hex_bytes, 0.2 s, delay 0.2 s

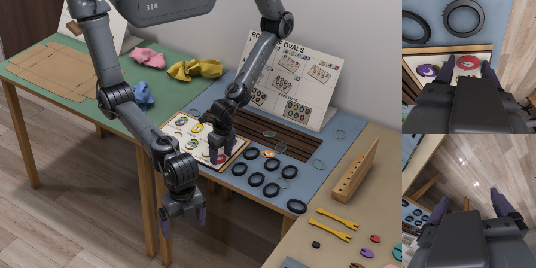R -49 1114 972, 0 100 0, -90 0 -43, 94. L 71 1332 1498, -2 100 -1, -74 -2 -67, 62. Base. Camera 1361, 0 63 77, 100 0 0

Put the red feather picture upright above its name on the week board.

8008008008008008000007FC7FD7CF8037FAA18579800800800
